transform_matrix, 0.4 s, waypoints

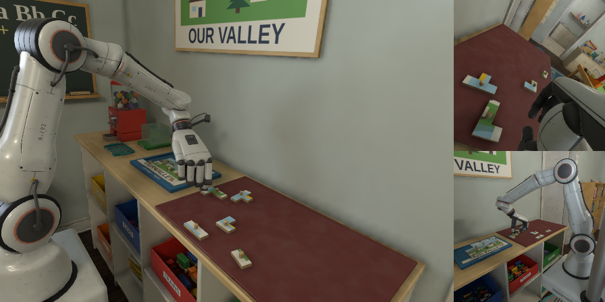R 528 25 58, 0 0 -100, -17 -99 0, 8, tips 24 46 154, 25 88 157, 9 62 105, -14 57 94, -30 55 84. Base. Camera 50 -639 479, 63 70 -33, 75 -65 5
matrix: 0.985 -0.172 -0.003 0.528 -0.172 -0.985 0.003 0.025 -0.003 -0.003 -1.000 0.058; gripper: 0.008; thumb: 0.024 0.046 0.154; index: 0.025 0.088 0.157; middle: 0.009 0.062 0.105; ring: -0.014 0.057 0.094; little: -0.030 0.055 0.084
base: 0.000 0.000 0.000

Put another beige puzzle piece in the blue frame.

matrix: 0.974 -0.225 -0.001 0.505 -0.225 -0.974 0.005 -0.134 -0.002 -0.005 -1.000 0.051; thumb: 0.024 0.045 0.154; index: 0.025 0.087 0.157; little: -0.030 0.056 0.084
